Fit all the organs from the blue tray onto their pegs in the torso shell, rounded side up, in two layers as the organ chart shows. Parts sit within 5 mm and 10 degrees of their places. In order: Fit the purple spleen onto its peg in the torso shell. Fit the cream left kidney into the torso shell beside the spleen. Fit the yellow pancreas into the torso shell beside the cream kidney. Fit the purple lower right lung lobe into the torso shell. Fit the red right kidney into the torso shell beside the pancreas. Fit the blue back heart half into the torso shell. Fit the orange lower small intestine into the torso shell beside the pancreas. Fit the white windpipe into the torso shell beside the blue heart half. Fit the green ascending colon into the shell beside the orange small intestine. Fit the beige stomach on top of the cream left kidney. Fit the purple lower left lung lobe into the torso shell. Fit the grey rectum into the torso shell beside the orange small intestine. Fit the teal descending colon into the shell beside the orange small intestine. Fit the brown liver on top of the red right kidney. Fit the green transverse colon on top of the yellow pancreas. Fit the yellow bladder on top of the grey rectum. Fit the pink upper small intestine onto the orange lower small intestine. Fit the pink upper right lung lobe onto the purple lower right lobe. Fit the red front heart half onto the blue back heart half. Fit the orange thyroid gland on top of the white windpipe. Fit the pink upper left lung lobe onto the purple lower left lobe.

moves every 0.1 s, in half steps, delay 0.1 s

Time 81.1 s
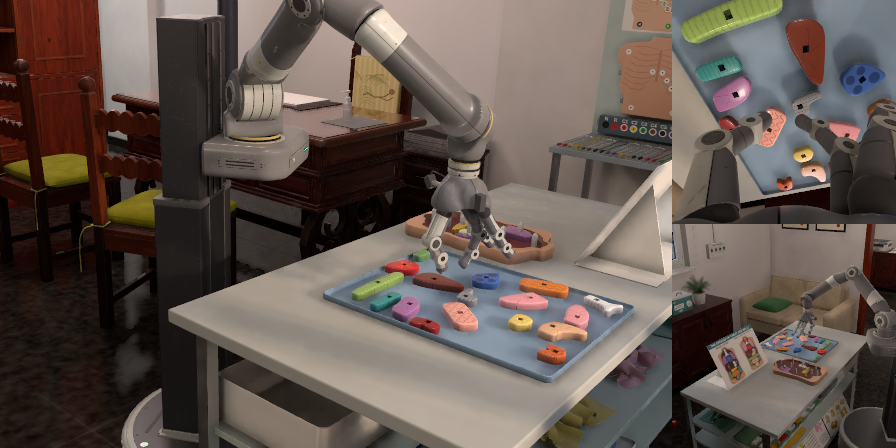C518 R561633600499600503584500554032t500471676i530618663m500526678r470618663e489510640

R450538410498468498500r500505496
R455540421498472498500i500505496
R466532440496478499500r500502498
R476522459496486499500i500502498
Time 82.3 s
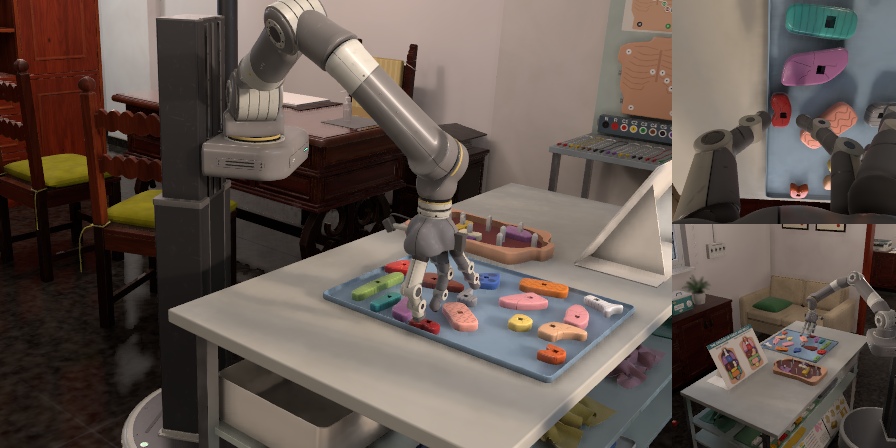C518 R547645575500600499561500579033t500470676i530625657m500527678r470625657e482523628

R503514506
R505504507
R507500509
R510500511
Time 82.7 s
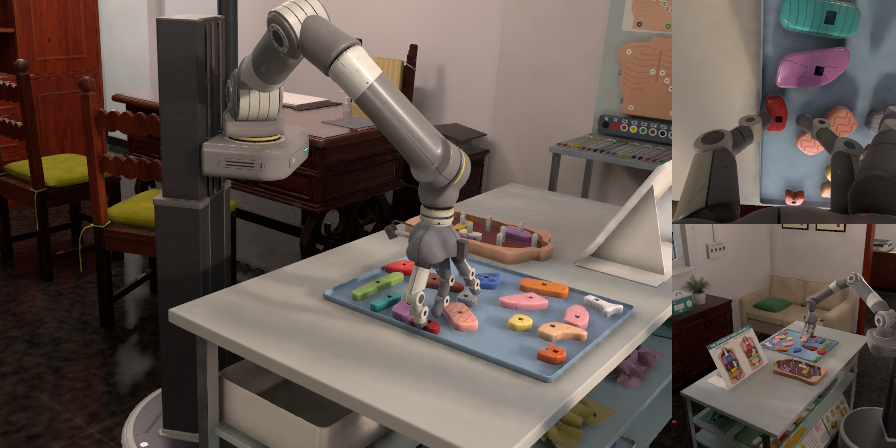C518 R548648576500600499560500580034t500470676i530625657m500527678r470625657e483525627

R508500511t500501499
R508500511
R508500511
R507500509
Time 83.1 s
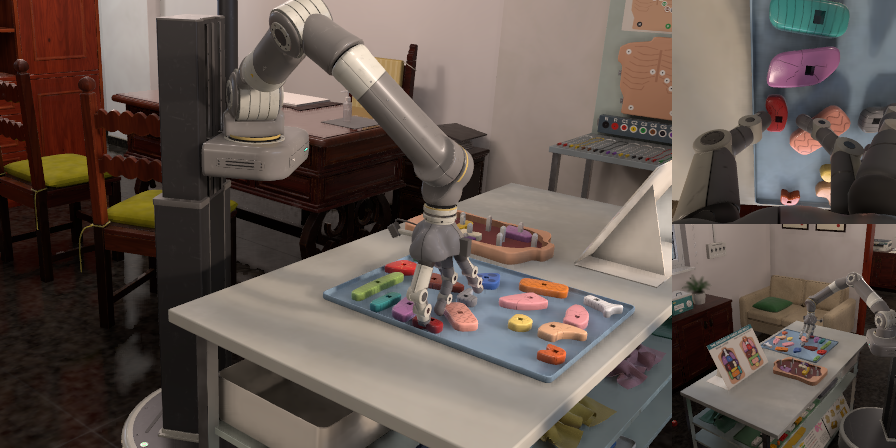C518 R550648579500600499560500580033t500470676i530625657m500527678r470625657e484524628

R502504502
R495506495
R493510493
R495512495t500499501
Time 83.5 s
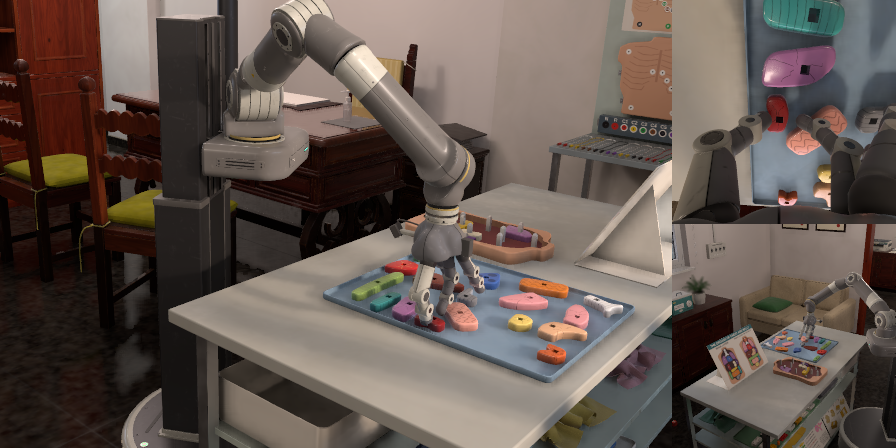C518 R551649579500600499560500580033t500471675i530625657m500527678r470625657e484524628

hold
R500502500
hold
hold
Rt500506500m500495500
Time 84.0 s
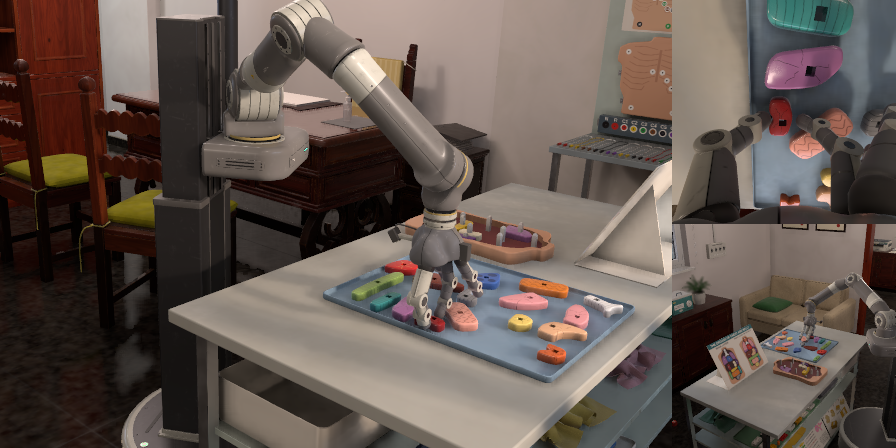C518 R550651578500600499560500580034t500470676i530625657m500527678r470625657e484525627

R500500500
Rt500506500m500495500
Rt500501500m500499500
Rt500505498i500498502m500492497r500498502
Rt500510496i500493506m500485494r500493506
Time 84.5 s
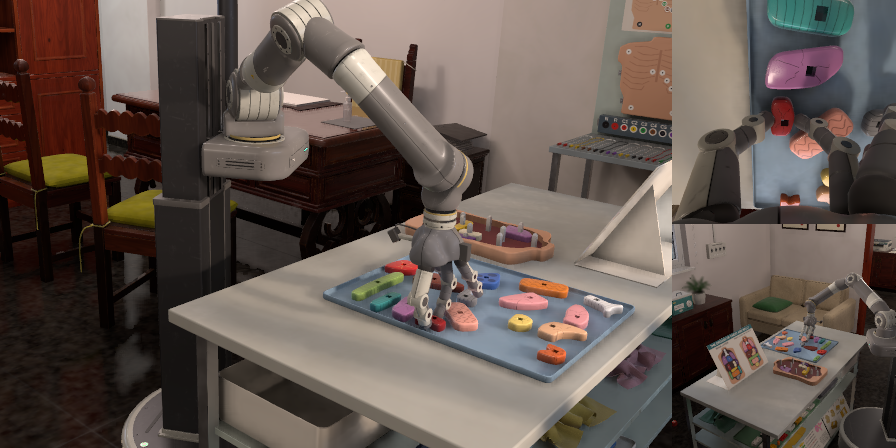C518 R550651578500600499560500580026t500474677i530625657m500524678r470625657e484525627

R500498500t500514495m500479492
R500494500i500493506r500492506
R500484500i500492506r500492506
R501474504i500492506r500492506
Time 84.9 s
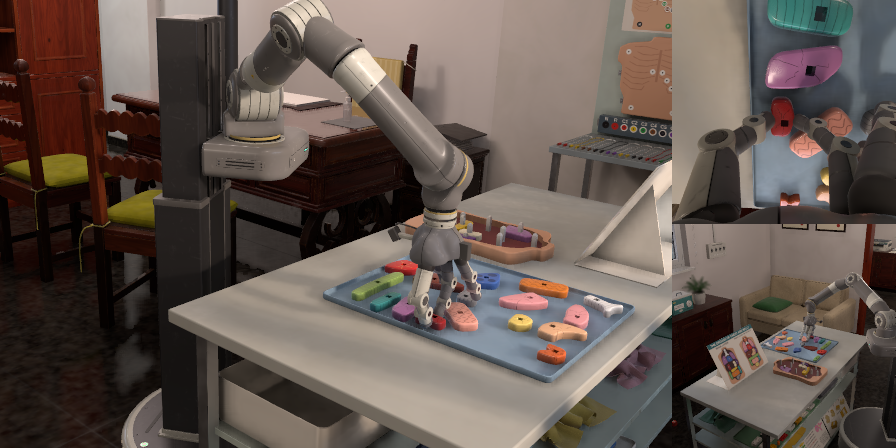C518 R550650578500600499560500580023t500475676i530618663m500522677r470616664e484525627

R506458513i500492506r500492505
R512446529i500492505r500492505
R524442557i500495503r500492505
R534450586r500492505e503450538
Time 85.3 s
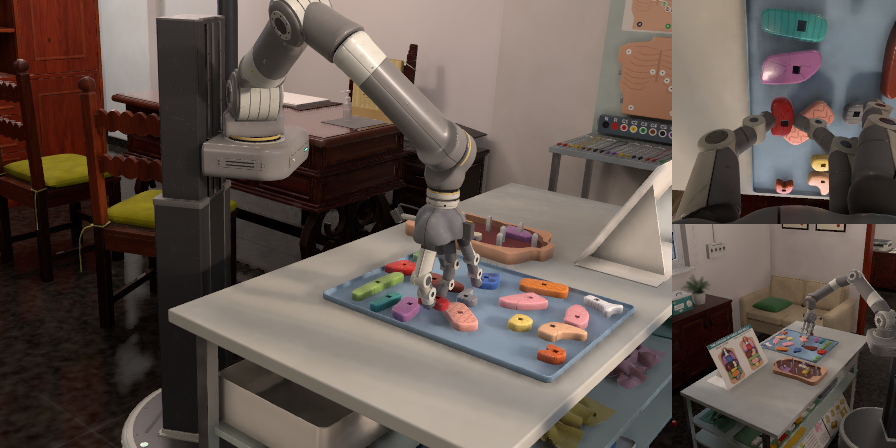C518 R552640583501600499561500580023t500475676i530607671m500522677r470606671e483519631

R540470604i500496502r500493504
R541490608
R543500609i500495503
R543500609i500496502
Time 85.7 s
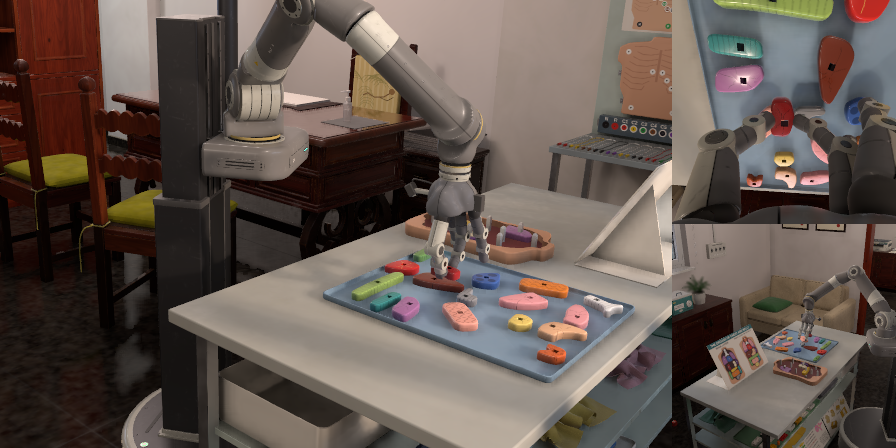C518 R560635605500600499561501580023t500475676i530603673m500522677r470599675e486510639

R541500610502502500500
R543500609
R543500611i500498501r500499500e533488532
R543498609e533492532
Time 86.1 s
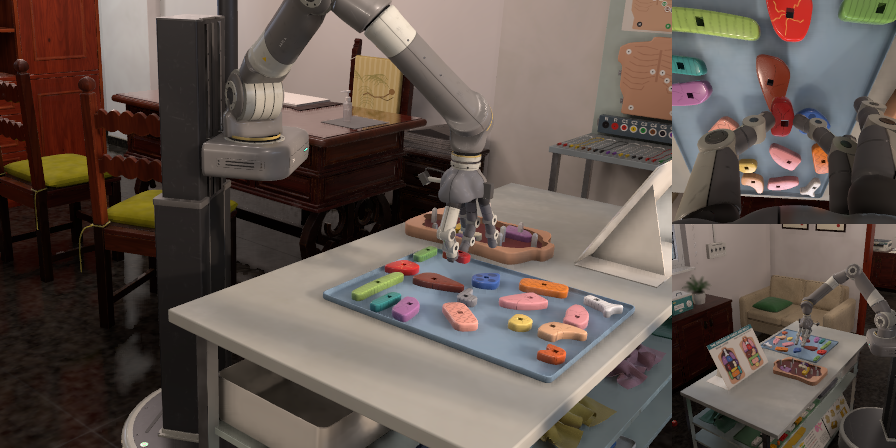C518 R568635627500600499561500579023t500475676i530599675m500522677r470599675e493505648

R541500610i500498501r500498500e535494536
R541500610r500497501e540496539
R543500609e540498539
R543500609e542500539
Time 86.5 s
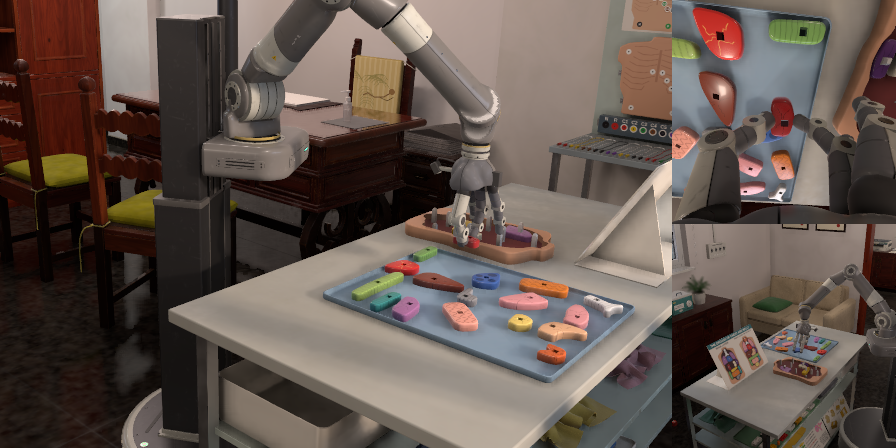C518 R579635654500600499561500579023t500475676i530597676m500522677r470595676e501503656

R543500609e542504541
R543498609e542506543
R541498610e542510543
R541500610e544512545
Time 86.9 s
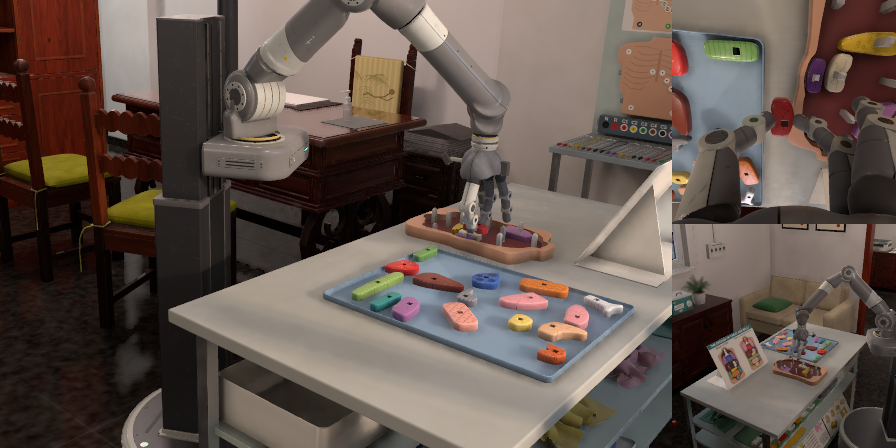C518 R588635678500600499561500579023t500475676i530597676m500522677r470595676e510504666

R543502609e545516546
R543504609e545520548
R540504602500502500500e543522547
R534506590
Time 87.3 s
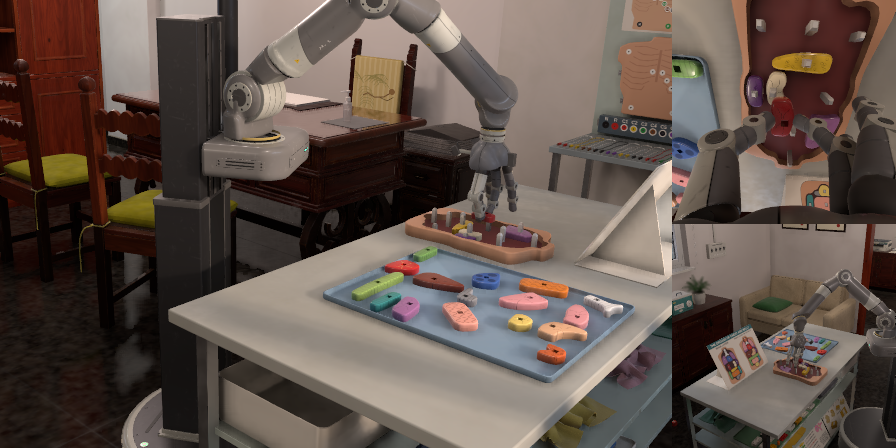C518 R597635702500600499561501579023t500475676i530597676m500522677r470595676e520507676

R528504571502500498500
R519504550
R509500523
R503500506
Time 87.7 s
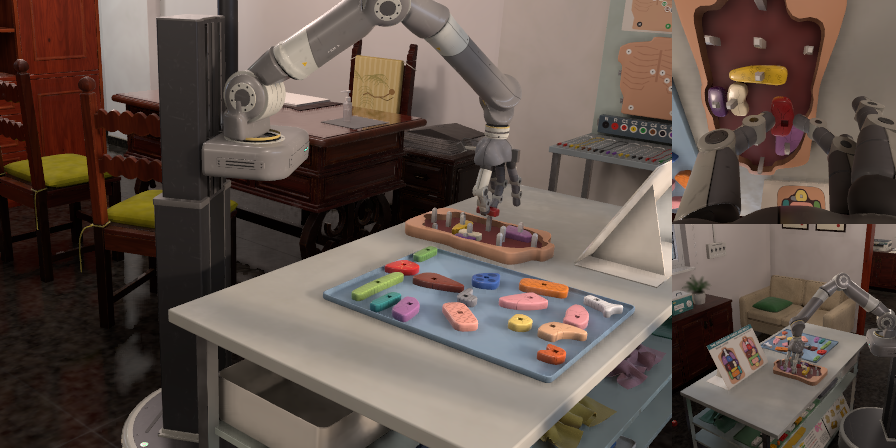C518 R603636716500600500562500578023t500476676i530597676m500522677r470595676e527511684

hold
hold
hold
R498502502500504500500
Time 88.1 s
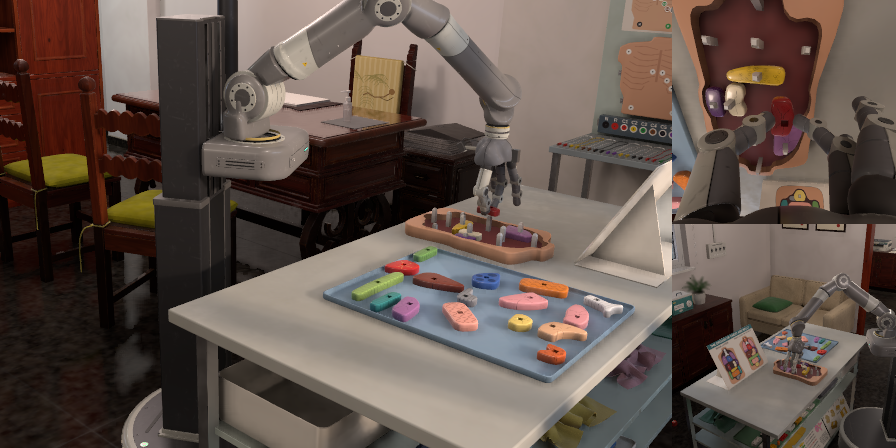C518 R603636716501600500562500578023t500476676i530597676m500522677r470595676e527511685

R498506502498506502500
R498510502498504502500
R500512500500502500500
R500512500
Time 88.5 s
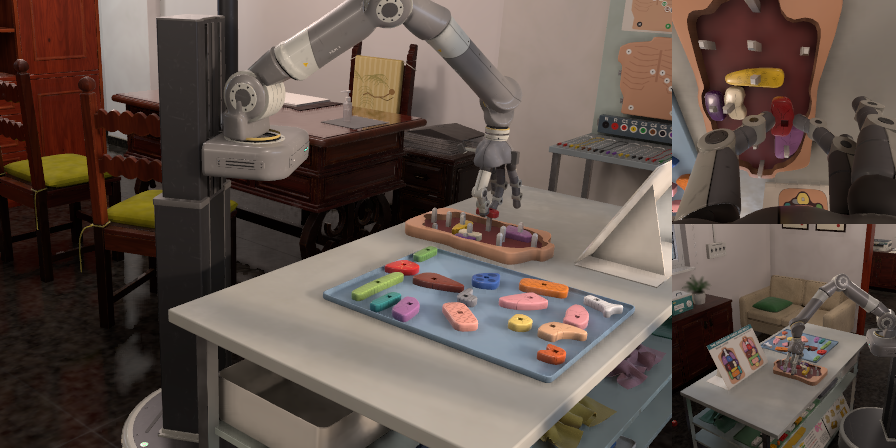C518 R603638717500600499564501577023t500476676i530597676m500522677r470595676e528512685

R500510500
R500512500
R500514500
R498520500
